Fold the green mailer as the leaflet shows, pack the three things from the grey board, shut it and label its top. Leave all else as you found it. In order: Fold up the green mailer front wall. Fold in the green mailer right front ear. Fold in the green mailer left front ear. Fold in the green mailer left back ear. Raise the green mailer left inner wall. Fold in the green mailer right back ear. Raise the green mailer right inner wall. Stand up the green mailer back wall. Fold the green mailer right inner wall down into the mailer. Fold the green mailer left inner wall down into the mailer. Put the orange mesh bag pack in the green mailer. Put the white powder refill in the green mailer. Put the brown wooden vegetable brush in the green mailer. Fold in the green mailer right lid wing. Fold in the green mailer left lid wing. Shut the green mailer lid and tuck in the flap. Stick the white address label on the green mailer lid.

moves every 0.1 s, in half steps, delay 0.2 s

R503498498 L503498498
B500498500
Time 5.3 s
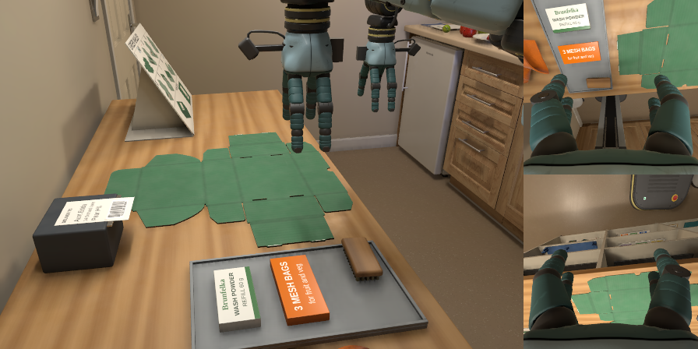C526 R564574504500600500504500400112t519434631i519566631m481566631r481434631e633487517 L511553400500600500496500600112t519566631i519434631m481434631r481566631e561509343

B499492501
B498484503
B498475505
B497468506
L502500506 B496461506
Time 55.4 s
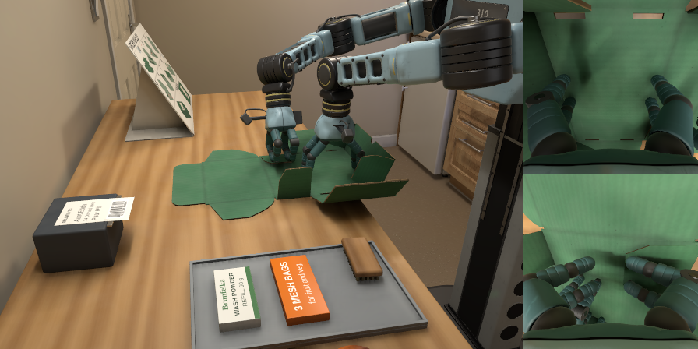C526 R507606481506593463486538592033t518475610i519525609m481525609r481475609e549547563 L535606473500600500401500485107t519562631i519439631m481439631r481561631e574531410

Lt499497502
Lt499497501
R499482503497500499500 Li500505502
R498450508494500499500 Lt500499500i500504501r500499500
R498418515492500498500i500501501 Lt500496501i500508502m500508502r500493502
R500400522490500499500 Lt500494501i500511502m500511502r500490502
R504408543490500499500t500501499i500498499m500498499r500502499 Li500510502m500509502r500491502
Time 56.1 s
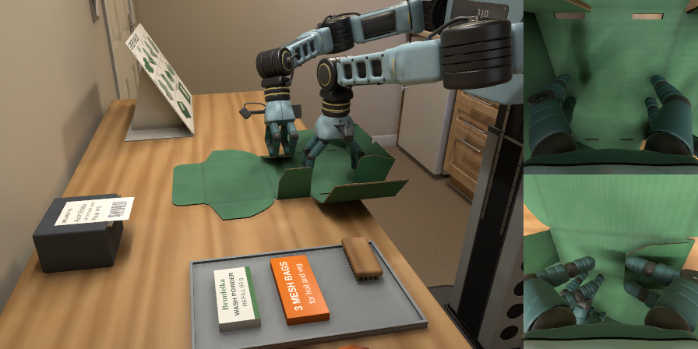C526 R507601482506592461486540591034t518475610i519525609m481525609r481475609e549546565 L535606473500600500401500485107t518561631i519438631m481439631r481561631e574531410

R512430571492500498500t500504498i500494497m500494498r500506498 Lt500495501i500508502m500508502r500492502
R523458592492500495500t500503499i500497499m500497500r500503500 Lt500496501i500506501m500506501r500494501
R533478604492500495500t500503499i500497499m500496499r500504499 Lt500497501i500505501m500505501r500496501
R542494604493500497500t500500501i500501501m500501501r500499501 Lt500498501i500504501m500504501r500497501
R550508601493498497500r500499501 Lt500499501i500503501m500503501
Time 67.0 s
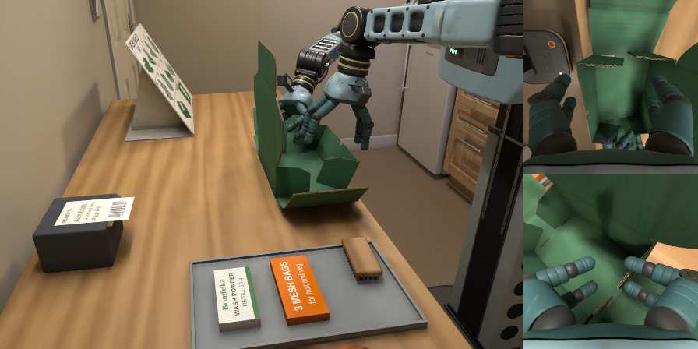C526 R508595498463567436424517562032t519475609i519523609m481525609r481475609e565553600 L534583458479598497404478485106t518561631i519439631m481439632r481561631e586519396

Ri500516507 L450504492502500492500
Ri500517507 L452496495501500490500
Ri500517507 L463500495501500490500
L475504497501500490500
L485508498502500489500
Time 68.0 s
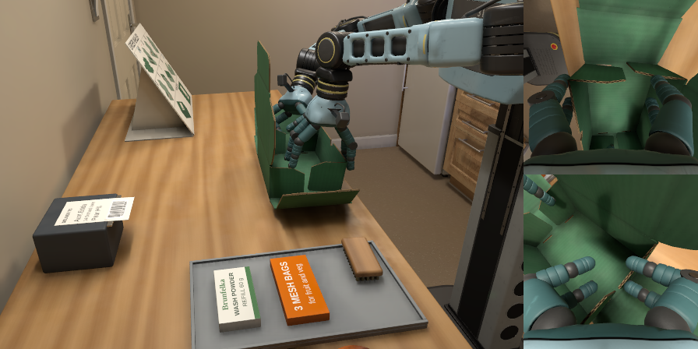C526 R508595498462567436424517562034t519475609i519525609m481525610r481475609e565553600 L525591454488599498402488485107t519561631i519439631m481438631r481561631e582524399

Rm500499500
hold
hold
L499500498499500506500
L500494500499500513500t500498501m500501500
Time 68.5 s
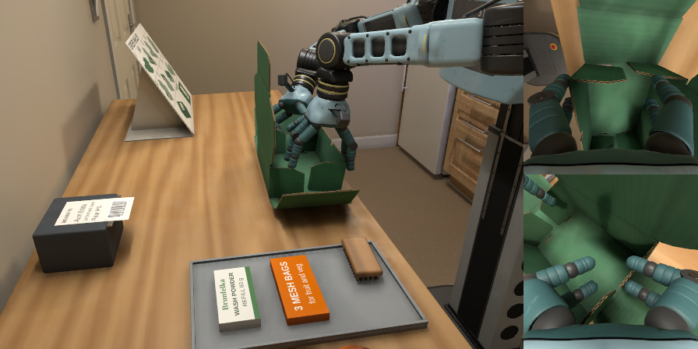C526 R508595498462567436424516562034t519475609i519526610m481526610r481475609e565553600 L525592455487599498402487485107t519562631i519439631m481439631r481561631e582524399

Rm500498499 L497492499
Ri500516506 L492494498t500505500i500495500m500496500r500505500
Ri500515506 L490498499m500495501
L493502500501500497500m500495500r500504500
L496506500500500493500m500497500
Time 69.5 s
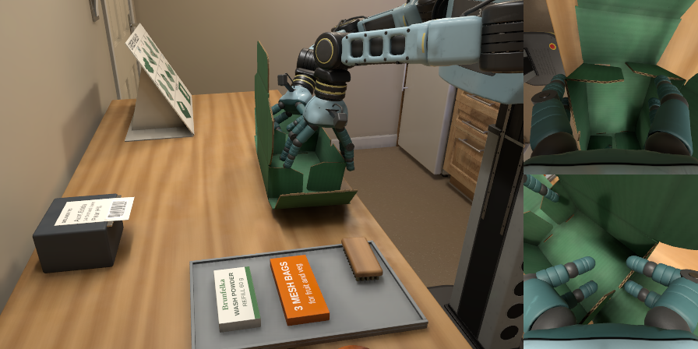C526 R508595498462567436424516562034t519475609i519525610m481526610r481475609e565553600 L524591454487599498402487485112t518567631i519433631m481431630r481566631e581523400

L489510498t500493503i500510503m500512504r500490503
Li500510503
Rm500497498 L492510498t500493502i500509502m500512503r500491502
Ri500514505 Li500506501r500495501
Li500504501m500506501r500496501
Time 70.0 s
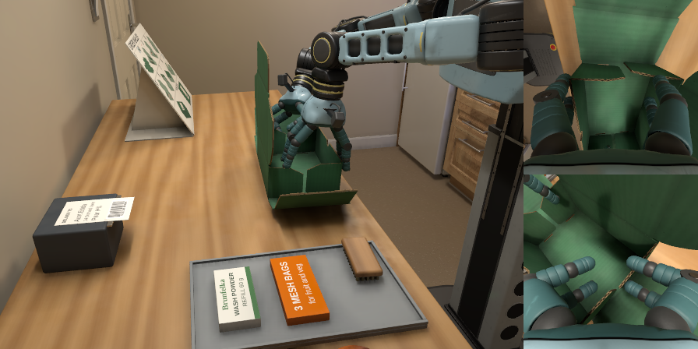C526 R508595498462567436424516562034t519475609i519526610m481526610r481475609e564553600 L523591454487599497402487485107t518564632i519441633m481439633r481559633e581523401

Lt500493502i500505501m500506501r500496501
Lt500492502i500506501m500508501r500494501
Lt500491502i500508501m500510501r500493501
Lt500490502i500509501m500511501r500493500
Ri500514505 Lt500488502i500511501m500513501r500492500
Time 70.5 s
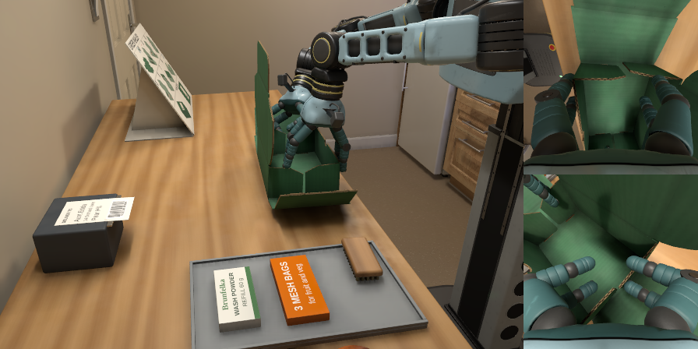C526 R508595498462567436424516562034t519475609i519525610m481525609r481475609e564553600 L523591454487599497402487485101t518563632i519445634m481443634r481552635e581523401

Lt500487503i500512501m500514502r500492500
Lt500486503i500513501m500515502r500493500
Lt500489503i500509501m500511502r500499500
Lt500492502i500503500m500505500r500506499
Rm500498499 Lt500495502i500499500m500501500r500511499
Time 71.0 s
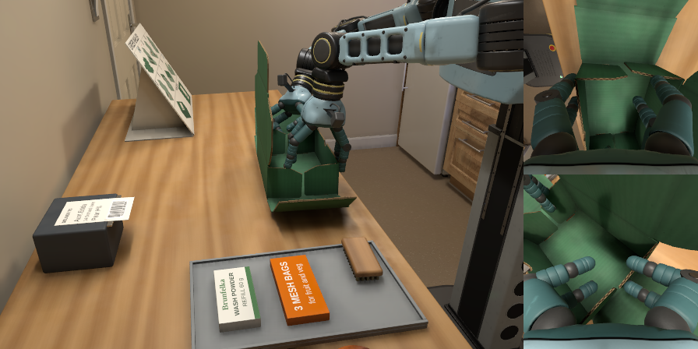C526 R508595498463567436423516562034t519475609i519525610m481525609r481475609e564553600 L523591454487599497402486486096t518561631i519449634m481447634r481542635e581523401

R494514502 Lt500497501i500496499m500497499r500513498
R497510502i500513504 Lt500498501i500495499m500496499r500511498
R498504501 Lm500498499
R501496502 L497512499m500498499
R501492502m500497499 L499512498t500499500i500498499r500503499
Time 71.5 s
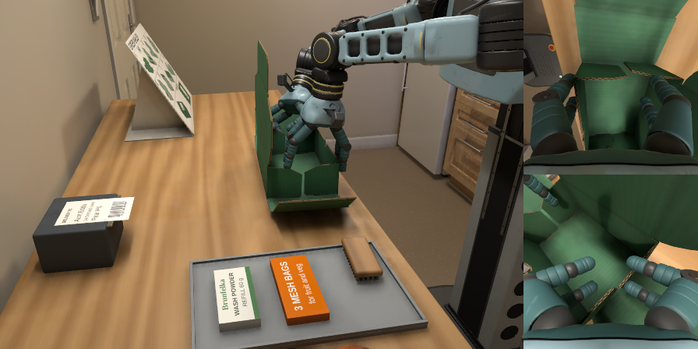C526 R508595498463567436424517562034t519475609i519526610m481525609r481475609e564553600 L523591454487599497402486485100t518561631i519445633m481443632r481555633e581523401

R499492503 Lt500498500
R498496501i500509501
Ri500508500 Li500499499
Ri500507499 Lm500501500
Ri500506499 Lt500497501i500499499
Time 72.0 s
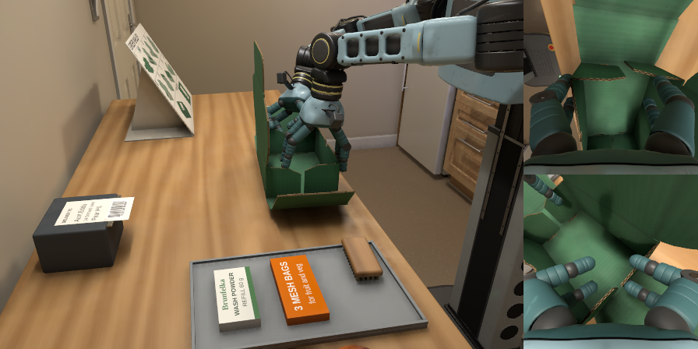C526 R509594498464568436424518562038t519475609i519529613m481525610r481475609e564552600 L522592454487599497402486485105t519563630i519442632m481440631r481558632e581523401

R503486501i500505498 Lm500500501r500501499
R508456502i500504498 Li500498500
R517436515500504496500t500493506i500512503m500505506r500493506
R528440544501510483500i500514504m500507508 Lm500501500r500501500
R533454571502516470500i500515504m500508509
R533466588501520464500i500512502m500506507
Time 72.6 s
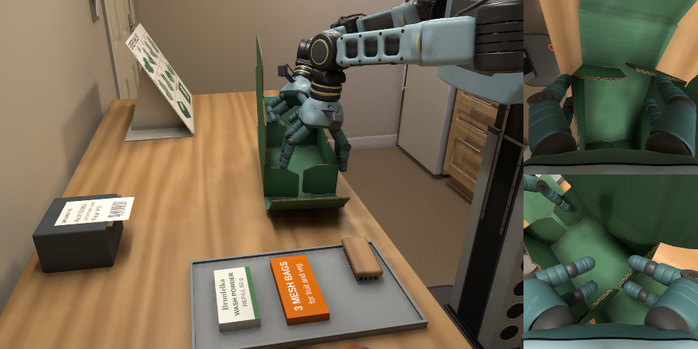C526 R510588498464568436424519563038t519474610i519528612m481525609r481474610e565550601 L522592454487599497402487485109t518566629i519440631m481439632r481559631e581523401

R524476594501522461500i500502500m500502502 Lt500499501i500499500m500499500r500502500
R514486596501522461500i500498498m500500498 Lr500501500
R502492596503520460500i500497498m500499498 Lm500498499
R496500598503520460500
R491506598501520461500
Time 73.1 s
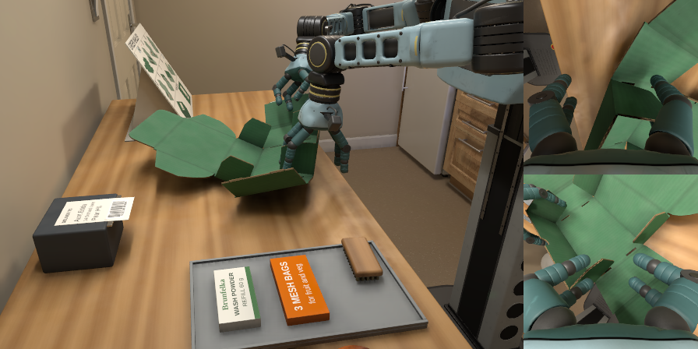C526 R516581517474577441442536573050t519468615i519534617m481533617r481468615e573543612 L522593454489599498402489485106t519561631i519439631m481440632r481561631e581524401

R491514598501520461500
R492524592501520461500
R493540583504520462500
R495560563504520462500
R499580532504520462500
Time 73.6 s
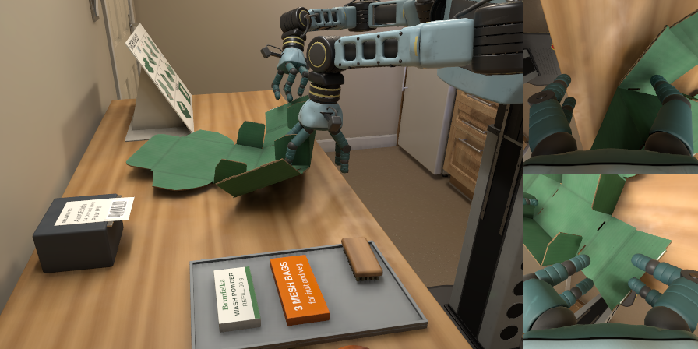C526 R514583539490583445467550580048t519468615i519532616m481532616r481468615e580540618 L522593454489599498402489485106t519561631i519439631m481439631r481561631e581524401

R501576509503518467500
R501548497
R502518496
hold
hold
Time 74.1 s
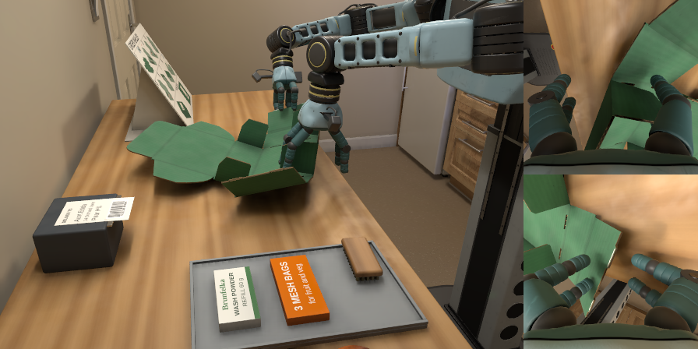C526 R513598547505584446492554584048t519468615i519532616m481532616r481468615e577544615 L522593454489599498402489485106t519561631i519439631m481439631r481561631e581524401

hold
hold
hold
R503498498
hold
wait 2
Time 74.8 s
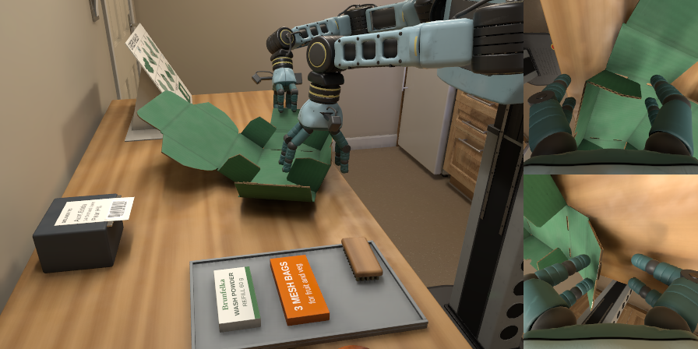C526 R513598547504585447493553584048t519468615i519532616m481532616r481468615e577544615 L522593454489599498402489485106t519561631i519439631m481439631r481561631e581524401

R502484499 L502484499
R502466499 L502466499
R503442498e497478502 L502438499
R504426500 L503420501
R503414498 L499436506502500499500
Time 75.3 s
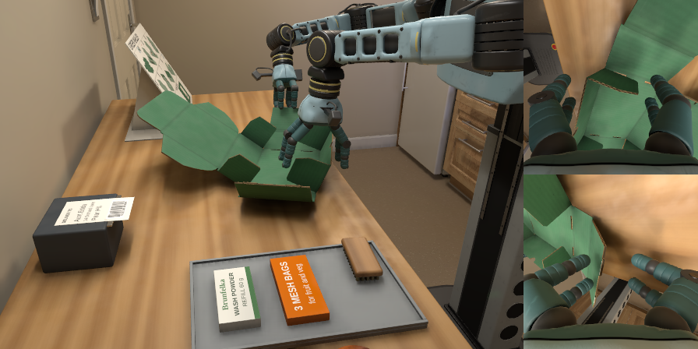C526 R513594547504585447493553584048t519468615i519532616m481532616r481468615e577543615 L522589454489599498402489485106t519561631i519439631m481439631r481561631e581523401

R505418497500502500500t500505495i500494495m500495495r500506495 L496468512501500497500
R511444484501516497500t500502499i500497499m500498499r500503499 L492492517501500494500
R523476469502530496500t500507497i500489496m500490496r500511496 L490500518500500493500
R531496459502540496500t500503497i500497497m500497497r500503497 L492500517501500494500
R533502455502542496500t500502497 L495500518501500494500
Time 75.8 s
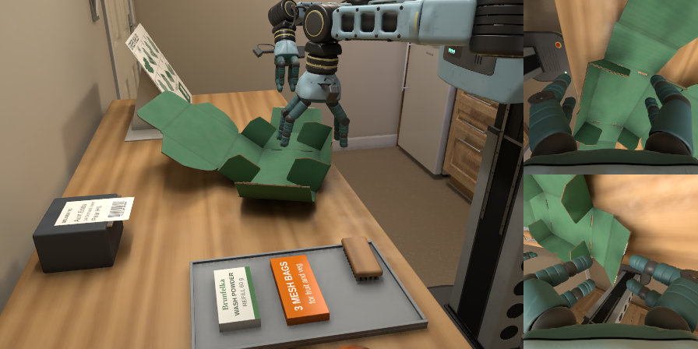C526 R515579545502585447498553585041t519472613i519529613m481529614r481472613e577538616 L521580457491600499402491485106t519561631i519439631m481439631r481561631e580519402

R533504455502544496500t500501497i500501497m500500497r500499497 L494500516501500494500
R535504454502544496500t500502499i500499498m500499498r500501498 L492500517501498494500
R533504455502544496500i500498498m500498498 L490500518501498494500
R533502455502544496500t500505497i500492496m500493496r500508496 L491500520
R533502455502544496500t500501500i500499500m500499500r500501500 L492500517501500494500
